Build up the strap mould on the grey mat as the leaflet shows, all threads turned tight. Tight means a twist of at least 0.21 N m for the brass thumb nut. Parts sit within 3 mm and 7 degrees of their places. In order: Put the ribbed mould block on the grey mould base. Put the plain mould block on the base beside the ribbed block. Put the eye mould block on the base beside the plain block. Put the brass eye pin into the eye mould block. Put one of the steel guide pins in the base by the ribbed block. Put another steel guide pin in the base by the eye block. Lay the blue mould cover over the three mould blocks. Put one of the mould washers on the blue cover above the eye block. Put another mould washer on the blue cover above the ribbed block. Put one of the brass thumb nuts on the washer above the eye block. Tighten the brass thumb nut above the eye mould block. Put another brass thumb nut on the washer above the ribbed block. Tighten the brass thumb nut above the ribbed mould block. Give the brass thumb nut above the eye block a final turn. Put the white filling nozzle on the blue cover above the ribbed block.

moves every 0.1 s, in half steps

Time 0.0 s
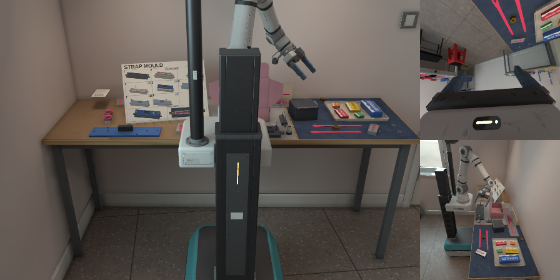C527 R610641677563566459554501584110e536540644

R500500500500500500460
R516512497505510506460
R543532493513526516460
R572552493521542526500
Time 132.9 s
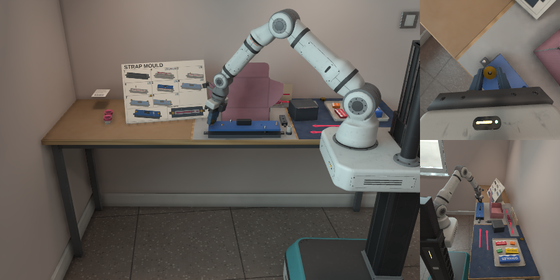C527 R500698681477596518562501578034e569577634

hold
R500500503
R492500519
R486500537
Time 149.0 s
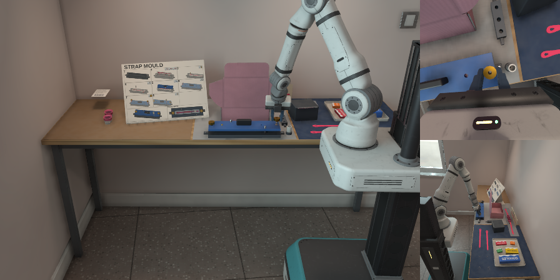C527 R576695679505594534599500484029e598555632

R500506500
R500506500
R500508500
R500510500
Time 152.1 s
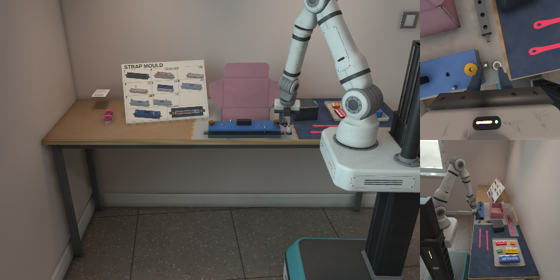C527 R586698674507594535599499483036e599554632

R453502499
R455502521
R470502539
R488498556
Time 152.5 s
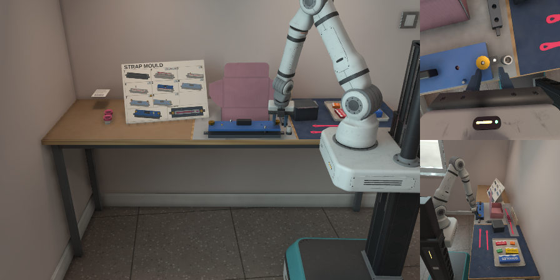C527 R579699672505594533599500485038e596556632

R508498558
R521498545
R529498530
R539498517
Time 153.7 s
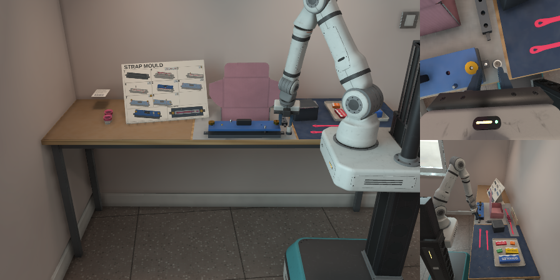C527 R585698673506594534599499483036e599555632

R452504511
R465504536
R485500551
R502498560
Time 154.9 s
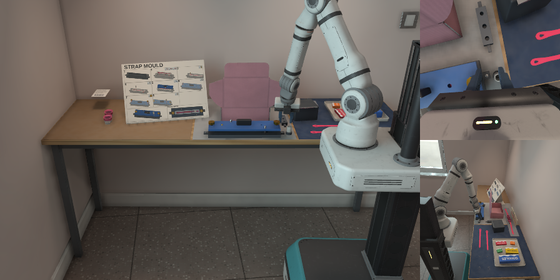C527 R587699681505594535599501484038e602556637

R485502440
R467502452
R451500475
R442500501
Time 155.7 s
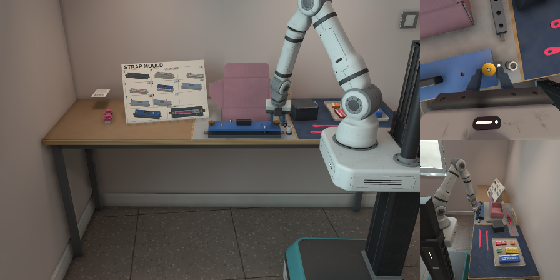C527 R576699678505594534599500484038e595557634

R499498508
hold
hold
R500500500500500500477
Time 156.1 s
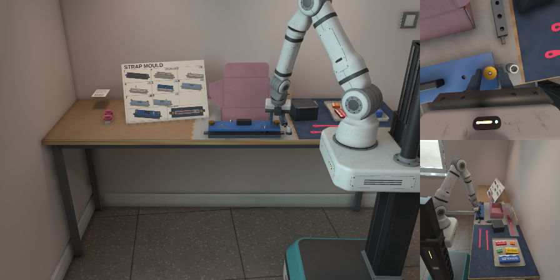C527 R576699679505594534599500485038e596557634

hold
hold
hold
hold
hold
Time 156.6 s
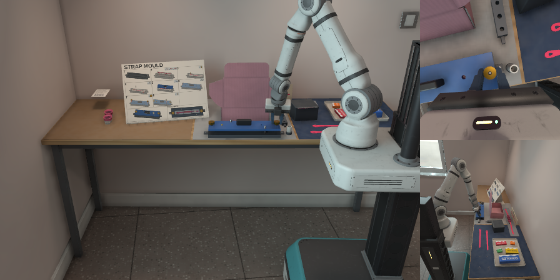C527 R576699679505594534599500485028e596557634

R500500500500502500500
R500500500500526500500
R500500500500552500500
R500500500500570500500
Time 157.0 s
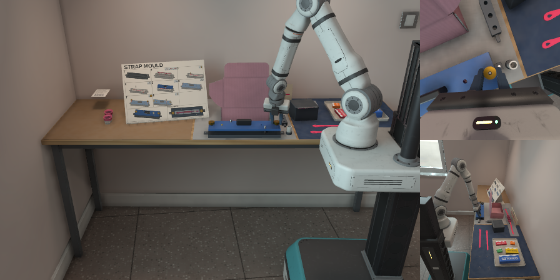C527 R576699679511594533595500468028e594558634

R499500498500572500500
R499500498500560500500
R499500498500546500500
R499500498500538500500
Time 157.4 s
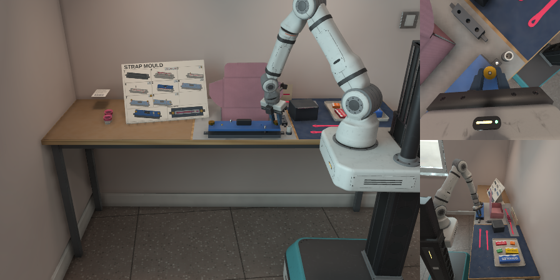C527 R576699679524594524571500430027e591560635

R499500498500536500500
R499498498500534500500
R499498498500534500500
R499498498500536500500
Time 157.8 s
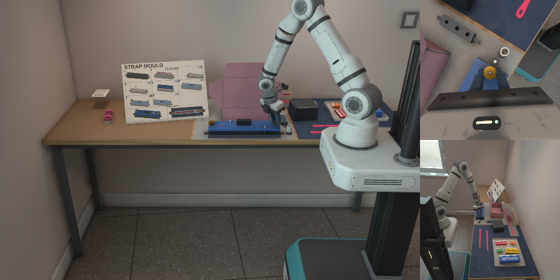C527 R577699679529594518553500415027e590562637

R499498498500536500500
R499498498500534500500
R497498500500534500500
R497498500500536500500
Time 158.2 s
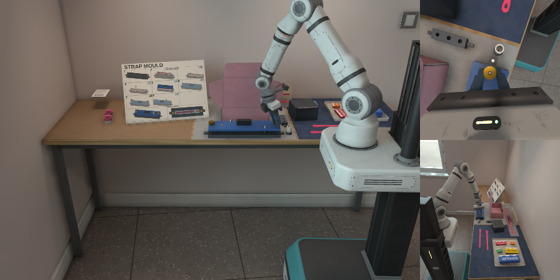C527 R577699679533594510531500405027e589563639

R497498500500536500500
R497498500500536500500
R497498500500534500500
R497498500500536500500
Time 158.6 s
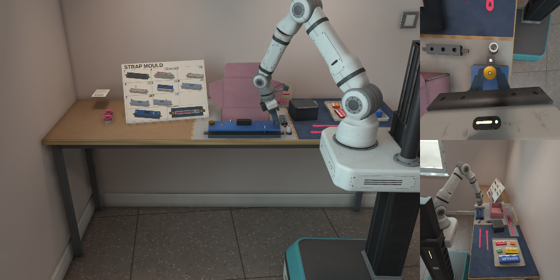C527 R577699678534594502507500400027e589565641

R497498500500536500500
R497498500500536500500
R497498500500534500500
R497498500500524500500
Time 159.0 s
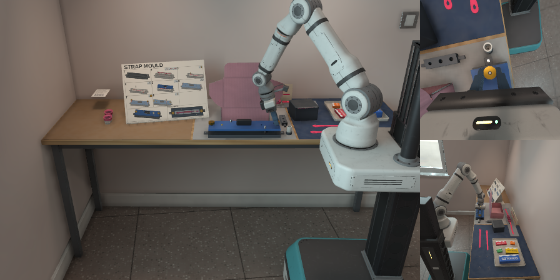C527 R577699678534594495486500401027e590566643

hold
hold
R500500500
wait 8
R500500500500500500511
hold
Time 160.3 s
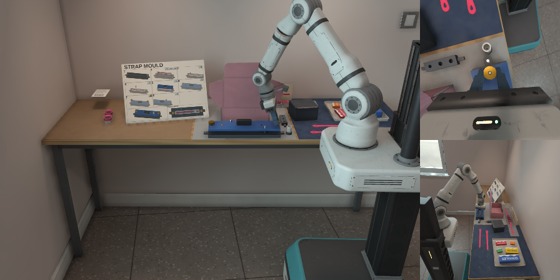C527 R577699678533594493481500402027e590566644

hold
hold
R501498502500478500500
R498498501501438502500
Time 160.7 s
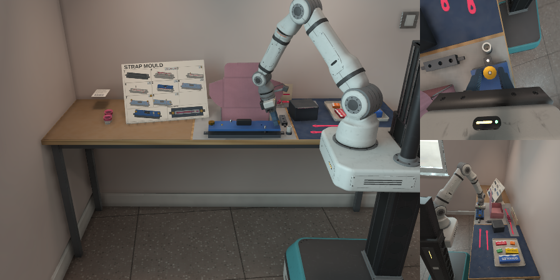C527 R577699678533594493482500402038e590566643

R497498500501406502500
R497498500500392500500
R500500503500392500500
R500500503500392500500
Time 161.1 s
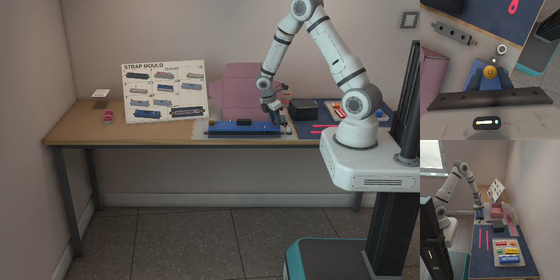C527 R576699678531594515544500410038e590562637

R500498500501414502500
R499498498500454500500
R500500500
hold
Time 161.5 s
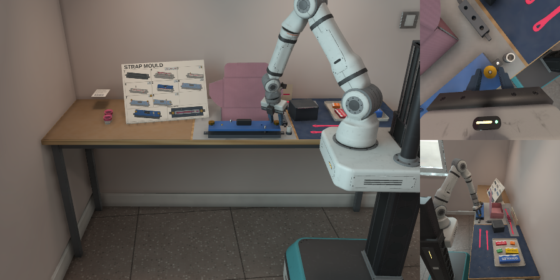C527 R576699679520594527581500441038e592559635

hold
R500500500500502500477
R500500500
hold
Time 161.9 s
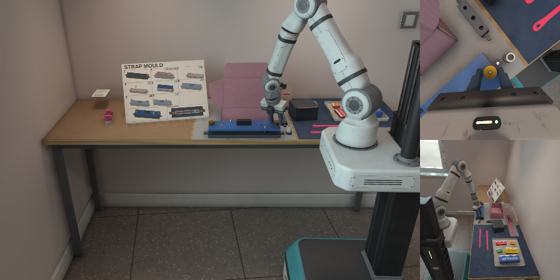C527 R576699679521594527580500440037e592560635

hold
hold
hold
R500498500501502502500
R500498500501512502500
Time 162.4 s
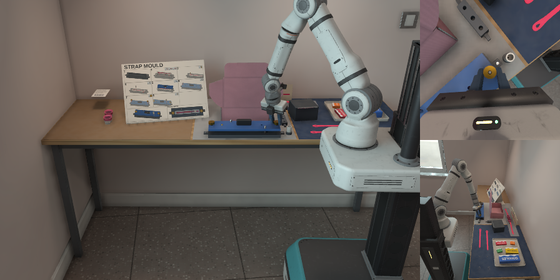C527 R576699678521594527580500440029e592560635

R500498500500526500500
R500498500500534500500
R500498500500534500500
R500498500500528500500
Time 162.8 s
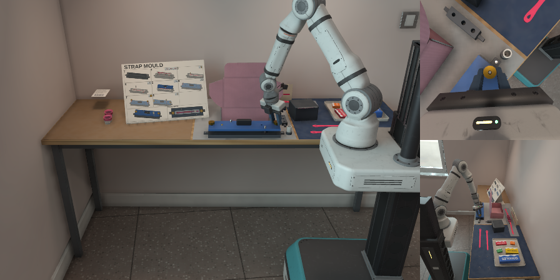C527 R576699678526594522565500424029e591561636

R500498500502520499500
R500498500502514499500
R500498500500512500500
R500498500500512500500
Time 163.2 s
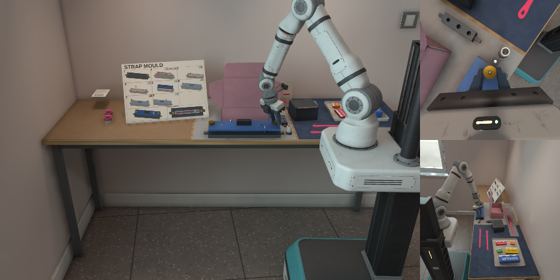C527 R576699678528594519557500418029e590561636

R500498500500512500500
R500498500500512500500
R500498500500514500500
R500498500500514500500
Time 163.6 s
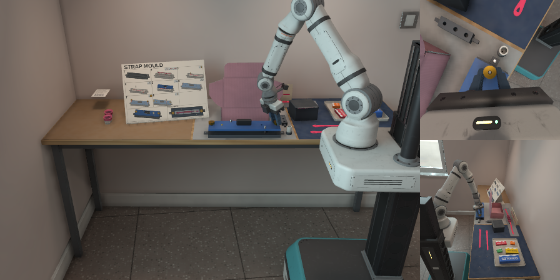C527 R576699678529594517550500414029e590562637

R500498500500512500500
R500498500500512500500
R500498500500514500500
R500498500500522500500
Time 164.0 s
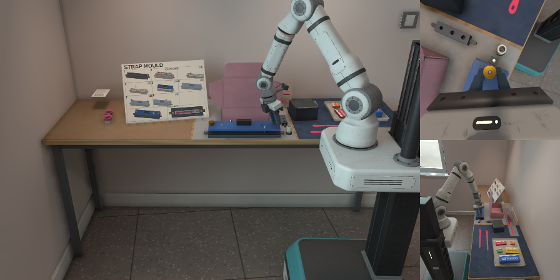C527 R576699678531594515543500410028e590562638

R500498500500530500500
R500500500500534500500
R500500500500534500500
R500500500500534500500
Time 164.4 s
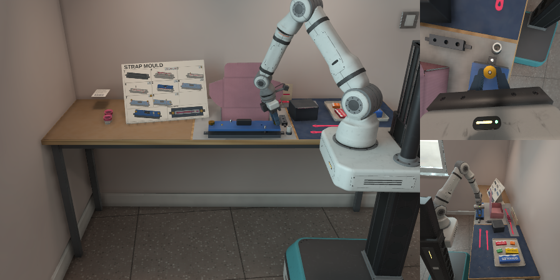C527 R576699678533594507521500402027e589564639

R500500500500536500500
R500500500500536500500
R497500500500536500500
R498500501500528500500
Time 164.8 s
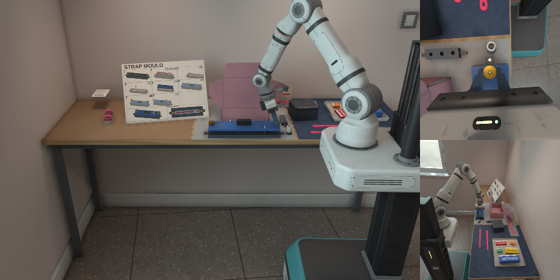C527 R576699678534594499497500400027e590565642

R498500501500520500500
R500500500500514500500
R500500500500514500500
R500500500500498500500
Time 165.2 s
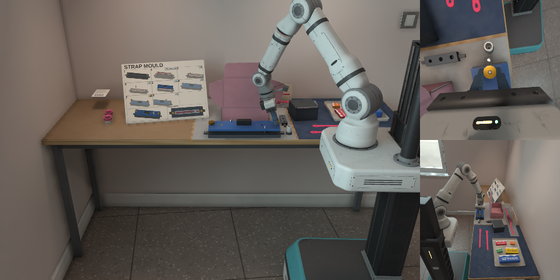C527 R576699678533594496489500401027e590566643

hold
hold
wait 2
R500500500500510500500
R500500500500518500500
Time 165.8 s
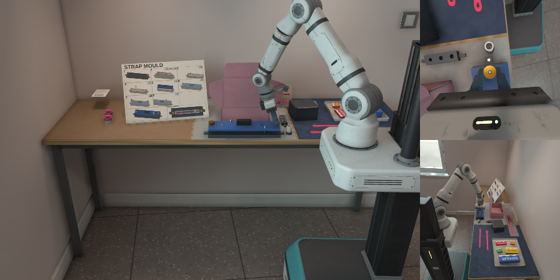C527 R576699678534594497491500400027e590566643

R500500500500518500500
hold
hold
R500500500500502500511
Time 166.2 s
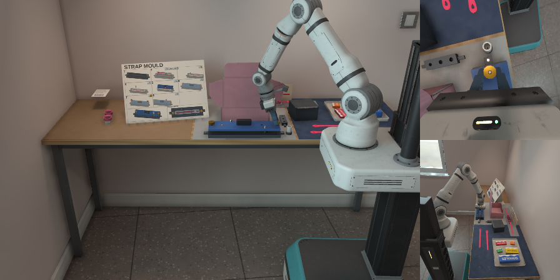C527 R576699678533594494483500401027e590566643

hold
hold
hold
hold
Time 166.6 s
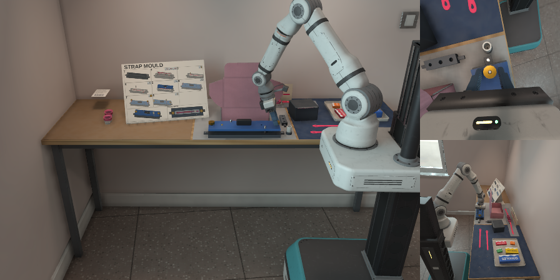C527 R576699678533594494483500402038e590566643

hold
R496468501500498500500
R490440500500490500500
R478438502500468500500
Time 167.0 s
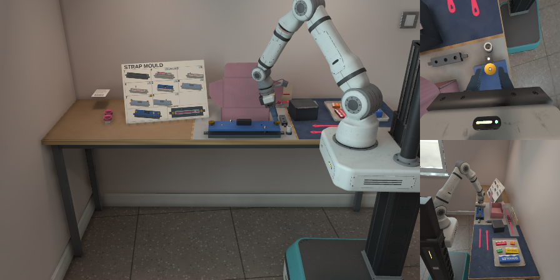C527 R575692678533594496487500401038e592563640

R470462504500444500504
R458482508500430500500
R455488508500428500500
R454494506500428500500
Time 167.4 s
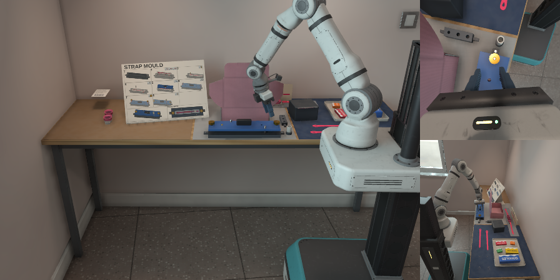C527 R568688680533594509527500404042e590560634

R452498508500428500500
R451500506500428500500
R451500506500428500500
R451500506500428500500
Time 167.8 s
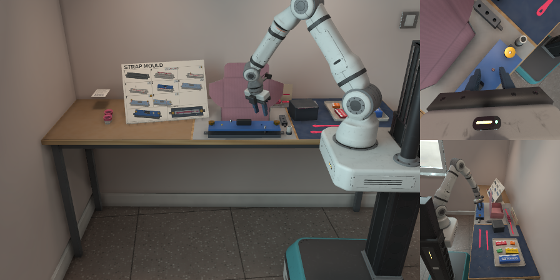C527 R557688681523594525575500433042e588559630

R451500506500428500500
R450498505498430501500
R448498503498430501500
R448498503500428500500
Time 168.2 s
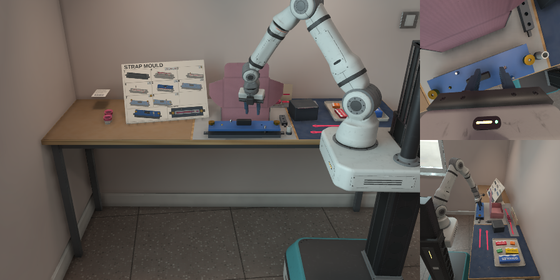C527 R547687682508594533597499477042e587559628

R448500503501428502500
R447500501501428502500
R449500500500428500500
R449498500500428500500
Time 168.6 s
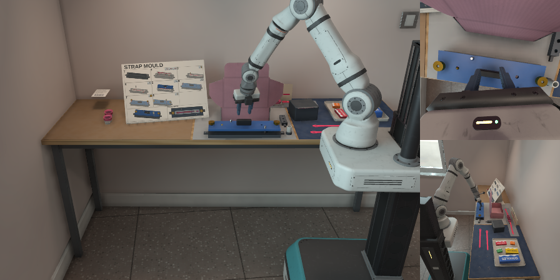C527 R536687683492594533596499526042e587559628

R449498500498428501500
R452498501498432501500
R455500498500434500500
R456500497500436500500
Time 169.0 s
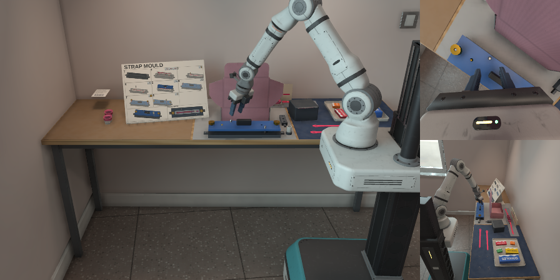C527 R527687682478594526575499567042e586560630

R456498497501438502500
R456498497500436500500
R455500495500432500500
R452500495498428501500
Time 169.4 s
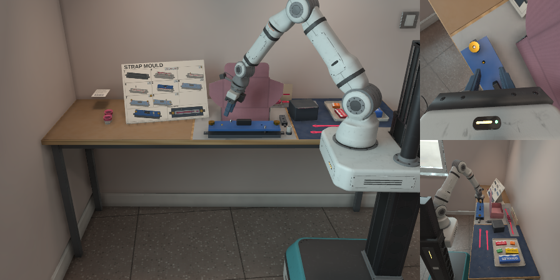C527 R518687682469594514539499592042e585563633

R452500495500426503500
R454498494501426502500
R454498494501426502500
R455500495500428500500
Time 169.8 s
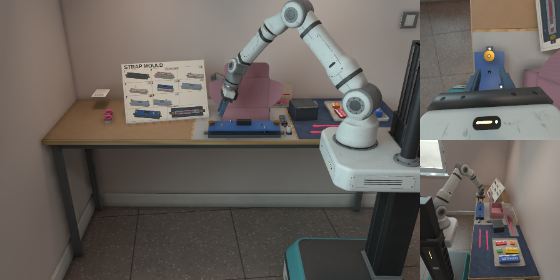C527 R510687681466594499495499600042e581568637

R455504495498428501500
R459506497500436500500
R466514496501456502500
R478518498501476502500
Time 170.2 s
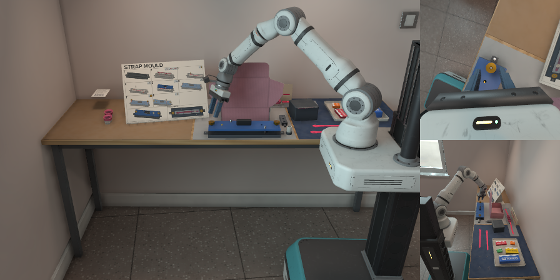C527 R501689680470594485453499588042e576576642

R489516499498490501500
R493508501
R498502501500500500500
hold
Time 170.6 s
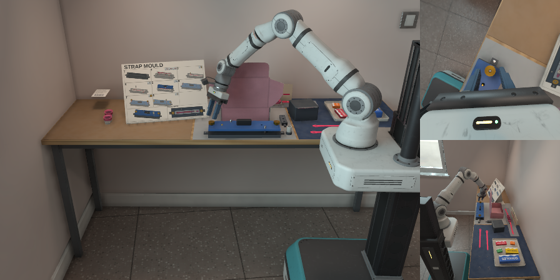C527 R500691680470594483451500587042e574579643

hold
hold
R500518500
R502536499
R502540499
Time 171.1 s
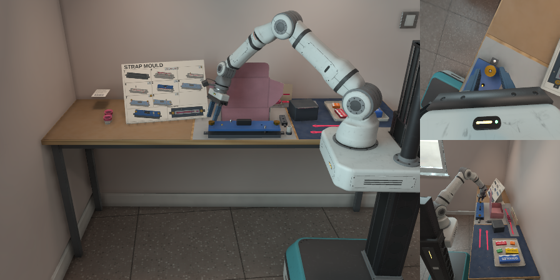C527 R500694680470594483451500587042e573580643

R500528500
R501516502
R501512502
R500508500
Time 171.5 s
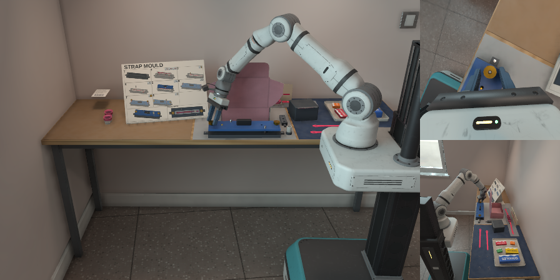C527 R500698680470594483451500587042e572583644

hold
hold
hold
R501500502500500500473
hold
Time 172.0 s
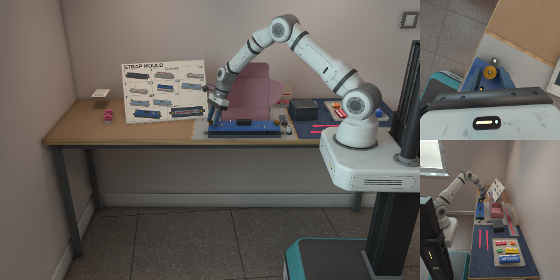C527 R500699680470594483451499587039e572583645

hold
hold
hold
hold
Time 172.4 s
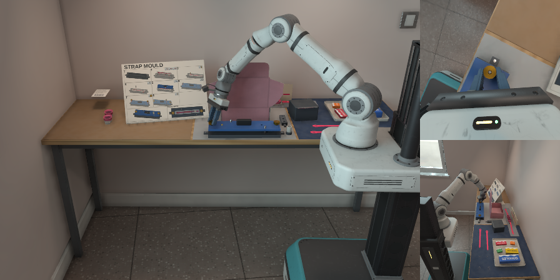C527 R500699680470594483451500587027e572583645

R500498500500522500500
R500498500500560500500
R500500500500588500500
R500500500502596499500
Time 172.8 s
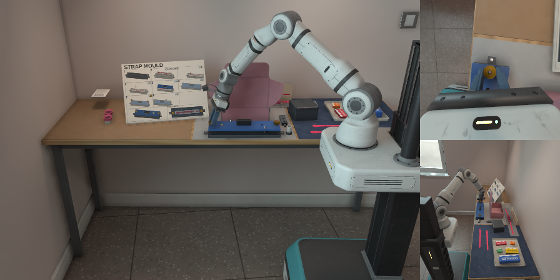C527 R500699681466594497490499600027e572580642

R500500500500586500500
R500500500500564500500
R500500500500546500500
R500500500500538500500
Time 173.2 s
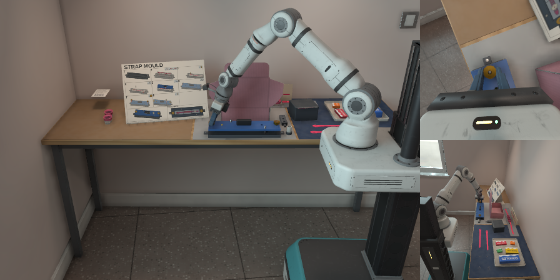C527 R500699681468594512532499595027e571577637

R500498500500534500500
R500500500500494500500
hold
hold
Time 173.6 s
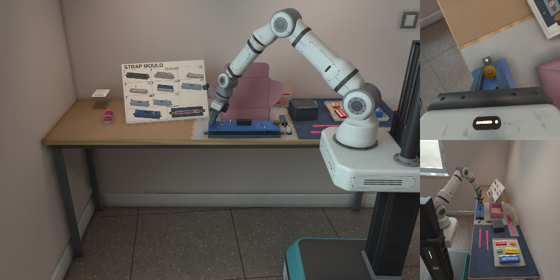C527 R500699681468594512533499594027e571577636

hold
hold
R500500500500506500500
R500500500500514500500
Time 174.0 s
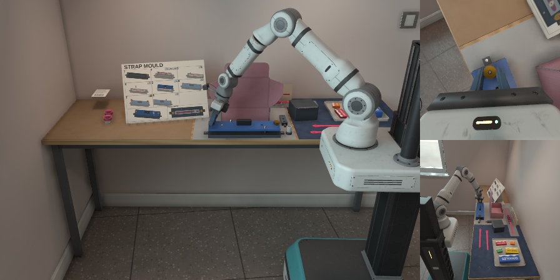C527 R500699681468594512535499594027e571576636

R500500500500514500500
hold
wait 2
R500500500500502500511
hold
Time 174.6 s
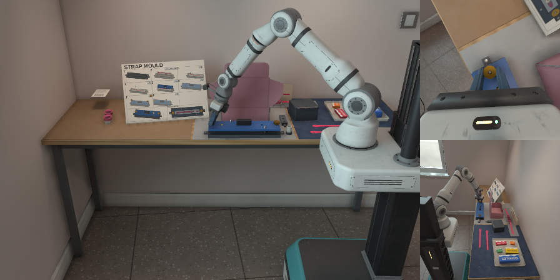C527 R500699681469594514539499592027e571576636

hold
hold
hold
hold
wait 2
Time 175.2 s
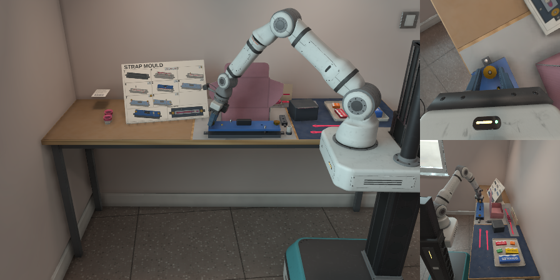C527 R500699681469594514539499592038e571576636

R508466501
R523438500500498500500
R563434498500494500500
R604460496499488498500
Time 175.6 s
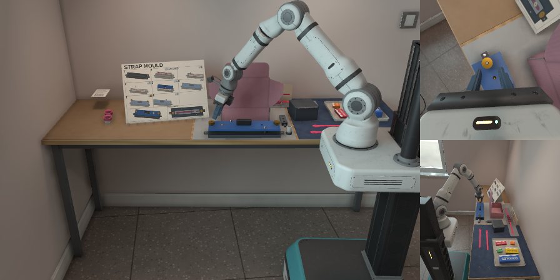C527 R508689680468594513537499593038e577569634

R628484497499484498500
R636496496499484498500
R636502496499484498500
R636504496499484498500
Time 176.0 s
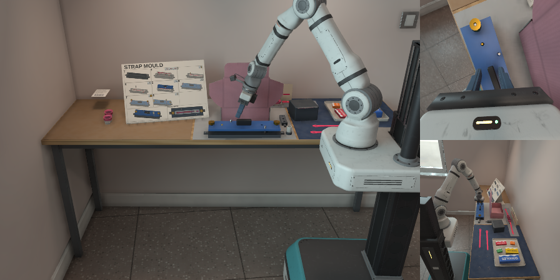C527 R535688679468594509526500596038e591559634

R637504495500482497500
R637504495500482497500
R637504495500482497500
R636504496499484498500
